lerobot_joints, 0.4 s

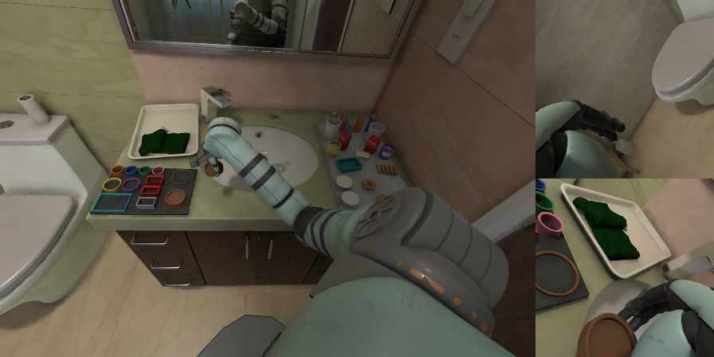R joints 26 23 2 100 41 -105 59, 537 -328 81, -1 0 -100, 95 -33 -1, 52, tips 13 7 105, 18 72 105, 3 72 105. L joints 120 77 -147 136 -164 69 -67, 399 328 138, 0 0 -100, -87 -50 0, 81, tips 13 10 103, 18 -89 104, 3 -90 105. Torso joints 275. Base. Head -46 45. Camera 97 -59 600, 42 -51 -75, -72 -69 7
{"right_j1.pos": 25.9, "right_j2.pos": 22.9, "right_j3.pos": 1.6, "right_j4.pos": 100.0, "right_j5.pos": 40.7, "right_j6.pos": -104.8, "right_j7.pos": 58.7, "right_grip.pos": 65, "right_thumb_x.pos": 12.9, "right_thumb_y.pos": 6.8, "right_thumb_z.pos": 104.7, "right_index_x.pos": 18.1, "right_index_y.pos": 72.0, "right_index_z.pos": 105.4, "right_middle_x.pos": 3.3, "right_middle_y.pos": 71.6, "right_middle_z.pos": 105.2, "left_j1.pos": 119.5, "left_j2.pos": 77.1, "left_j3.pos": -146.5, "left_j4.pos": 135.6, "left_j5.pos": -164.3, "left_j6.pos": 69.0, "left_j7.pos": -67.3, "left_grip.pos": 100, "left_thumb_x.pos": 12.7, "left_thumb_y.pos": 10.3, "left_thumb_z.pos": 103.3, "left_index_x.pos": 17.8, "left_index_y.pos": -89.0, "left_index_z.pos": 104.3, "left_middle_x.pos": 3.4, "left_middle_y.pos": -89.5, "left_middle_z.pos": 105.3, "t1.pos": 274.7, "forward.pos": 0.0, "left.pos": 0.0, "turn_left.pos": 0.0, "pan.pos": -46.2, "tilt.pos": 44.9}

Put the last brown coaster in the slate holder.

{"right_j1.pos": 37.2, "right_j2.pos": 20.7, "right_j3.pos": -6.2, "right_j4.pos": 82.2, "right_j5.pos": 36.3, "right_j6.pos": -91.6, "right_j7.pos": 52.3, "right_grip.pos": 47, "right_thumb_x.pos": 13.6, "right_thumb_y.pos": 17.2, "right_thumb_z.pos": 104.5, "right_index_x.pos": 17.0, "right_index_y.pos": 65.2, "right_index_z.pos": 105.1, "right_middle_x.pos": 3.5, "right_middle_y.pos": 68.0, "right_middle_z.pos": 104.8, "left_j1.pos": 119.6, "left_j2.pos": 77.2, "left_j3.pos": -146.6, "left_j4.pos": 135.7, "left_j5.pos": -164.4, "left_j6.pos": 69.0, "left_j7.pos": -67.3, "left_grip.pos": 100, "left_thumb_x.pos": 12.7, "left_thumb_y.pos": 10.3, "left_thumb_z.pos": 103.3, "left_index_x.pos": 17.8, "left_index_y.pos": -89.0, "left_index_z.pos": 104.3, "left_middle_x.pos": 3.4, "left_middle_y.pos": -89.5, "left_middle_z.pos": 105.3, "t1.pos": 274.7, "forward.pos": 0.0, "left.pos": 0.0, "turn_left.pos": 0.0, "pan.pos": -46.2, "tilt.pos": 44.9}
